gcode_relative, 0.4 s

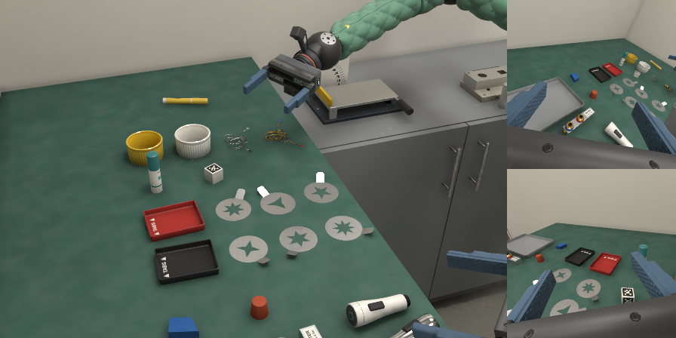R 783 -345 189, 70 70 -15, 71 -69 11, 97. L 671 304 272, 73 -61 -30, -62 -78 8, 110. Camera 933 740 781, -9 -81 -58, -99 12 -1

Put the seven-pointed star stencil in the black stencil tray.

T1 G91 G1 X19.2 Y19.0 Z-20.1 A-7.0 B5.1 C3.3 S81.0
